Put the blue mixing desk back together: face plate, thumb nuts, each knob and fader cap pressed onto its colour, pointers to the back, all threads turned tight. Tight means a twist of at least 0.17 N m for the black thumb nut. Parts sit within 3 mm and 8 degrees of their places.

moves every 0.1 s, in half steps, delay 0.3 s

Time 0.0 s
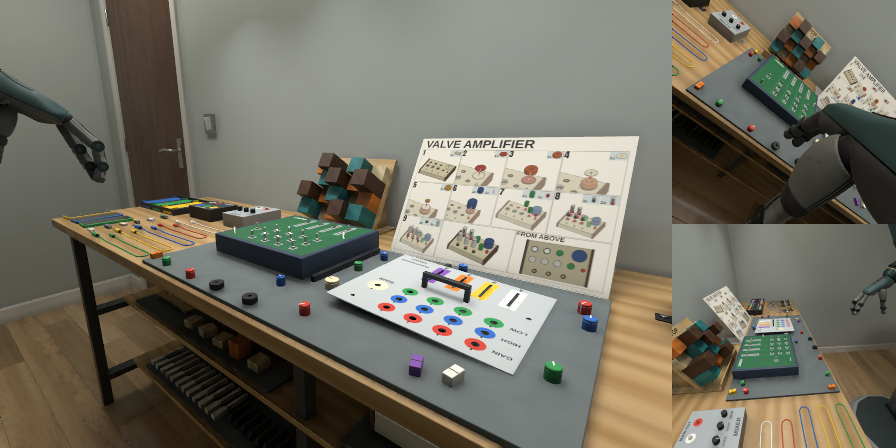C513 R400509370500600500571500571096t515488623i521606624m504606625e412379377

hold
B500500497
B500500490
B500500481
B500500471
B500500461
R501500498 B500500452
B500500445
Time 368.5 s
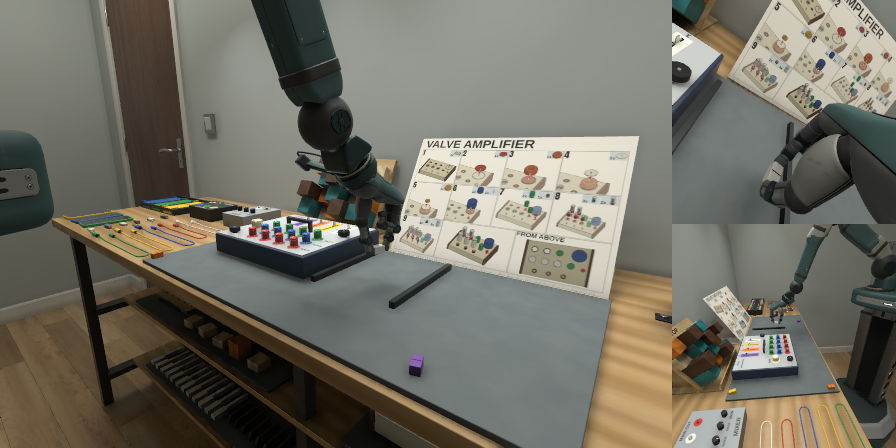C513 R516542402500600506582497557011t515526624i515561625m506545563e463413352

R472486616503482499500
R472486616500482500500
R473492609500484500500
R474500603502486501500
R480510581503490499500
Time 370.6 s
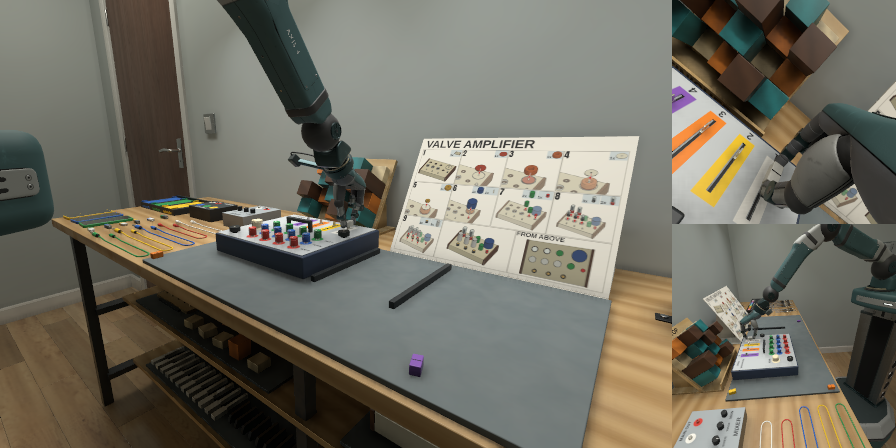C513 R505545454498600506563496577011t515526624i515561625m506545563e455430375

Rt500499500i500499500
Rt500498500i500502500
Rt500496500i500504500
Rt500496500i500504500
Ri500504500m500500501
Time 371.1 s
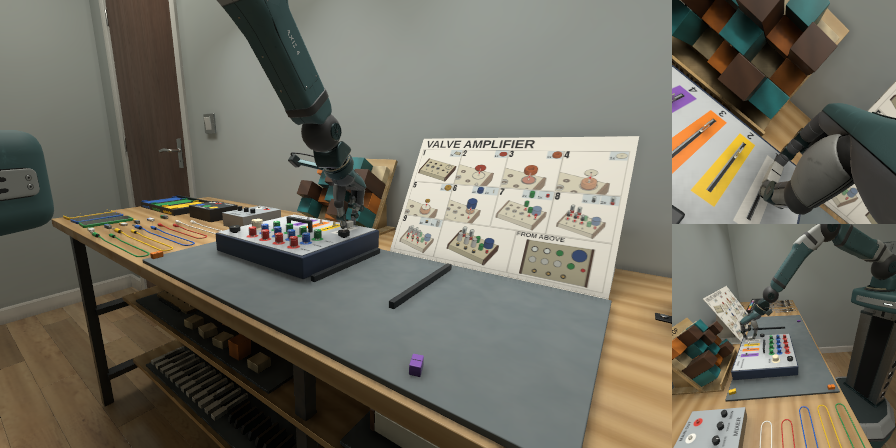C513 R505545454498600507563496577013t515525624i515562626m506545563e455431375

Rt500501500i500505500m500500502
Rm500499507
R500498500m500500506
R500494500m500500506
R500490500m500501504
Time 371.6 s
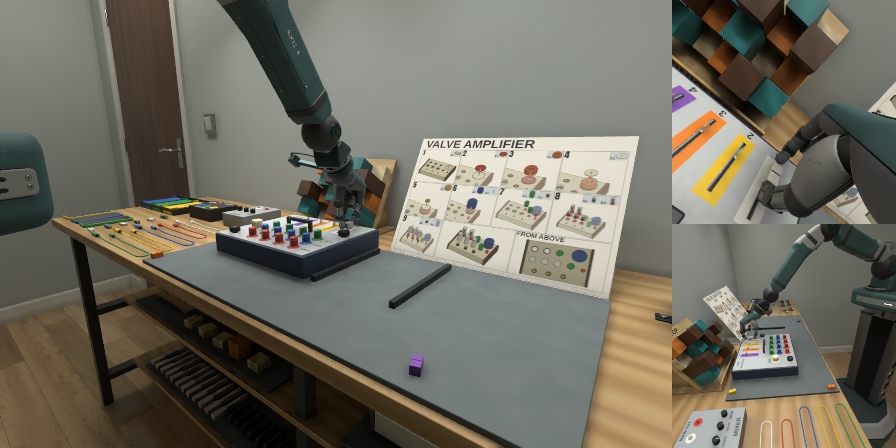C513 R505545454498600507563496577019t515523624i516568626m506544565e455431375

R500486500m500500502
R500486500m500500502
R500488500m500500502
hold
Rm500500502
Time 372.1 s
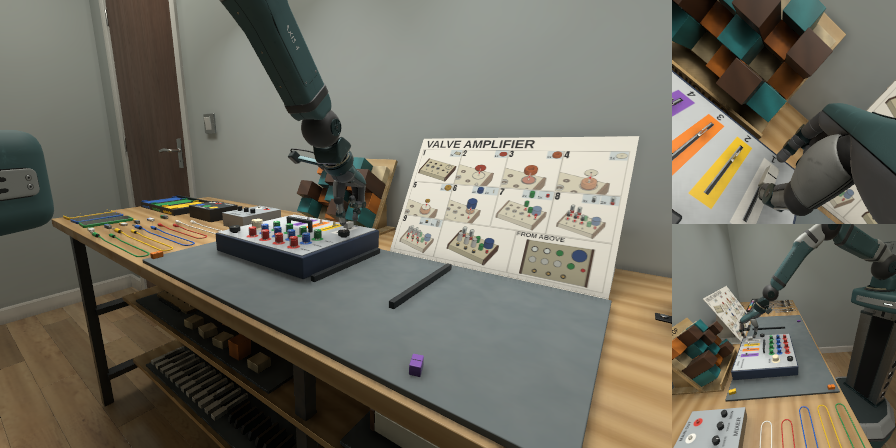C513 R505542454498600507563496577018t515524624i516570626m506544571e455429375

Rm500499501
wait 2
R498500499498498499500t500504500i500494499
Ri500494500
R500498500498498499500t500504500
R500498500497496498500t500504500i500496500
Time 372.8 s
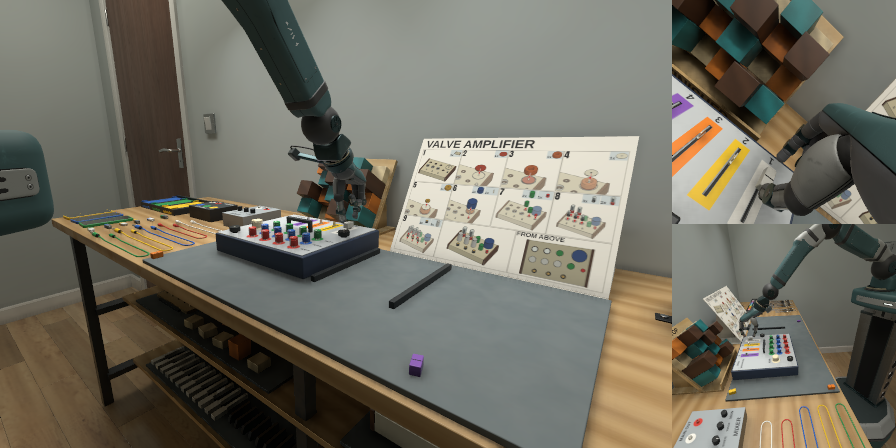C513 R505541454498600506563496578018t515524624i516569626m506543574e454428374

R498500499497496498500i500494500
R498500499497496498500t499503500
R498500499497496498500t499503500i500495500
R498498499497496498500t500504500i501494500
R498500499497496498500t500504500i501494500
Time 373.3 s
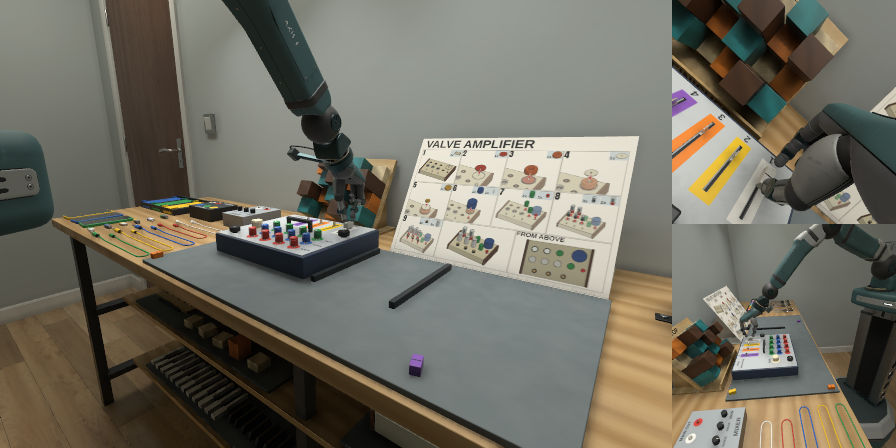C513 R505541454499600504560497580008t516529624i516561626m506543574e454428374

Rt500504500i501494500
R499502502498498499500t500504500i500495499
R499504502t500504500
R500510500t500504500
R500512500t500504500
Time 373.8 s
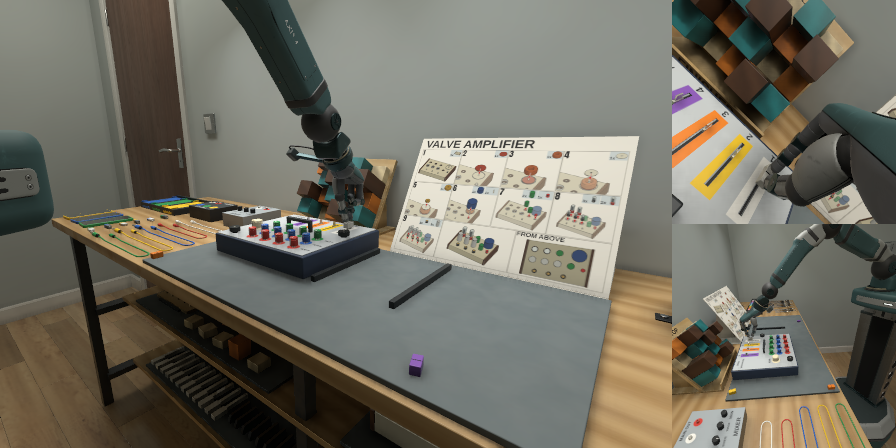C513 R505541454501600501557499582000t515535624i517552626m506543574e454428375

R500516500t500501499i500501500
R500522500t501506498i501496499m500500499
R500524500i501495499m500500497
R499528497t501507498
R497528498m500500497
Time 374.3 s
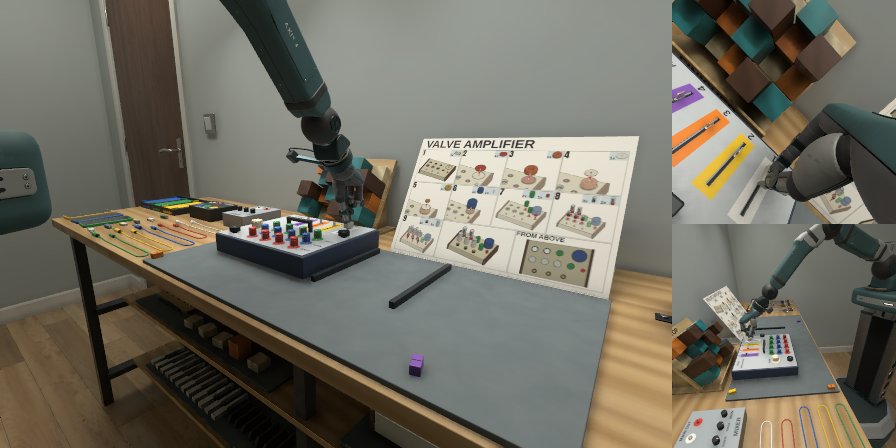C513 R505542454501600502557498582000t515536624i517550625m506543574e454429375

R495528497m500500497
R498528496
R499528495
R502528497
R503528499
R500528500
R497528501
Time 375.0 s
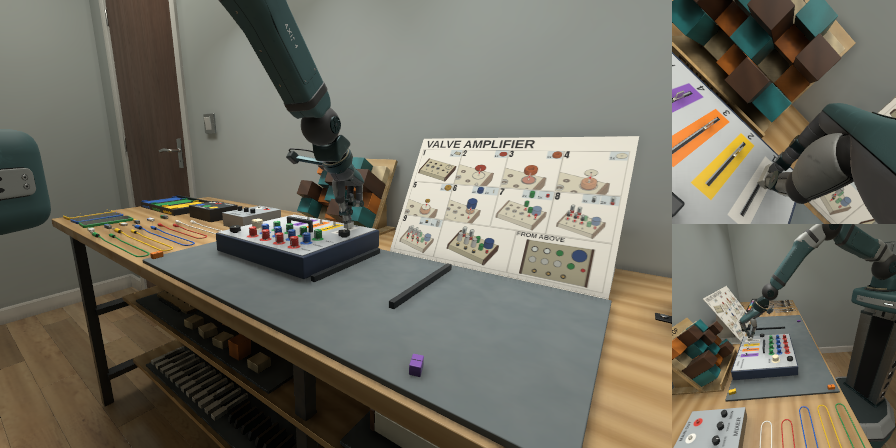C513 R505542454502600502557497582000t515536624i517548625m506543569e455430375

R496528500
R496528495
hold
hold
R498526496
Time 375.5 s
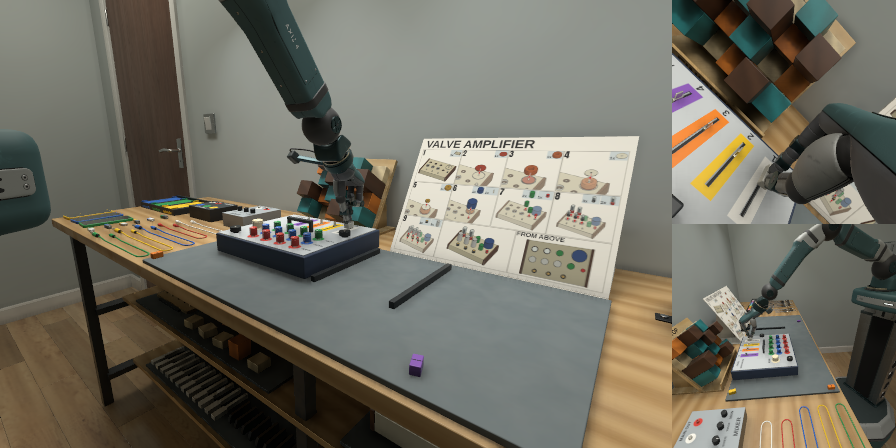C513 R505542454501600502557497582000t515536624i517548625m506543569e455430375

hold
R498522496
R497508498t501502499i500503500m500500501
R496490500t500493500i498513501m500500504
R487476511499498502500t500487500i498520500m500500505
R473468526502496501500t500487501i498519500
R452480546502492501500m500500502
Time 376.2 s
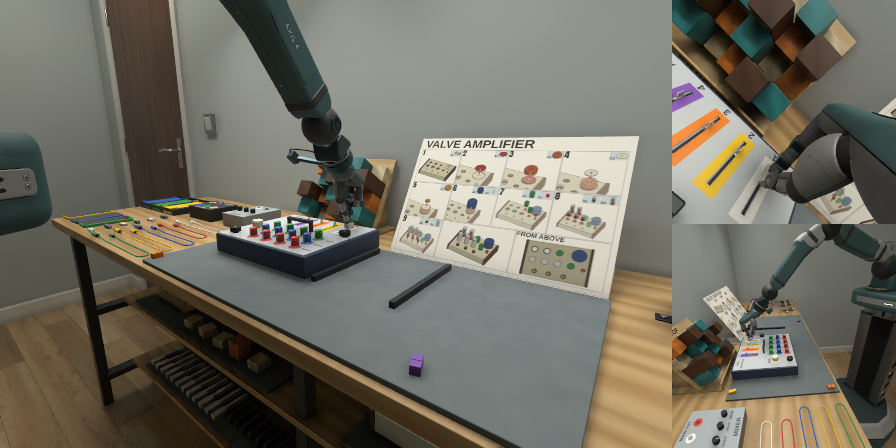C513 R505542454501600501557498582000t515537624i517549625m506543569e454429375

R436492565503490502500m500500501
R426502575502490504500t500499500
R423508576502490504500
R425510577503488502500
R423512576503490502500
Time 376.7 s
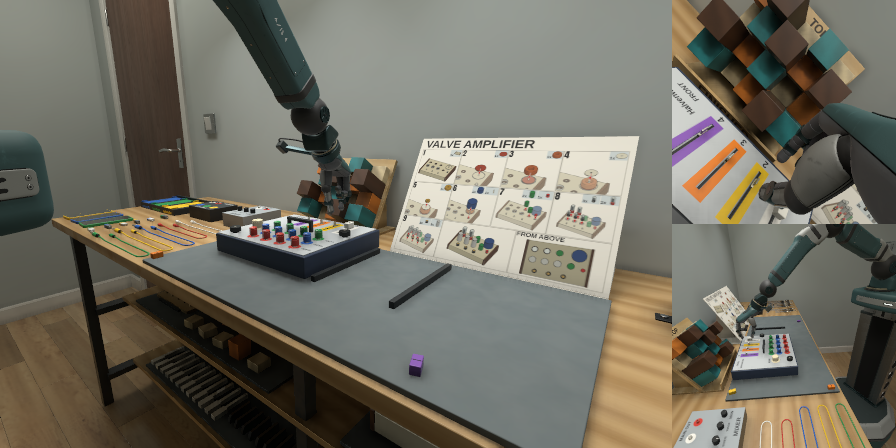C513 R495537463500600503553498585017t515524625i515570626m506543574e449428378

R422512577505490503500
R422512577505490503500
R423512576502490504500
R424514574502492504500
R429520570504492505500
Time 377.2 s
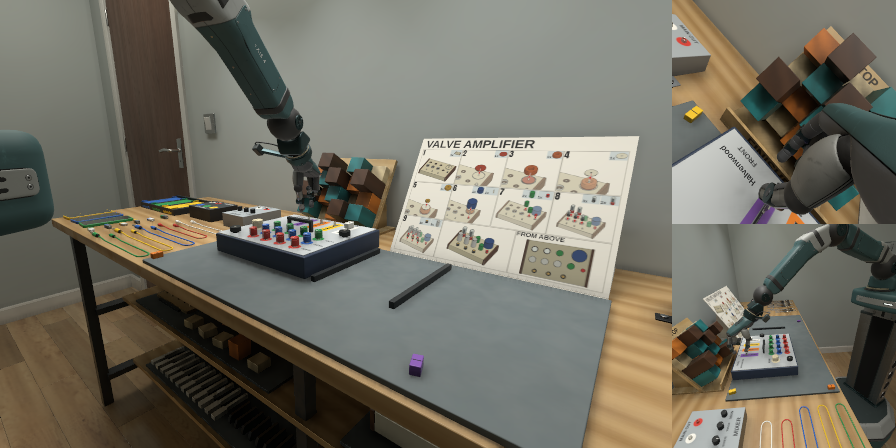C513 R475540484496600505544497590018t515524625i515570626m506543574e441438387

R437526563503494502500
R457530542503496502500
R478528522
R490516508
hold
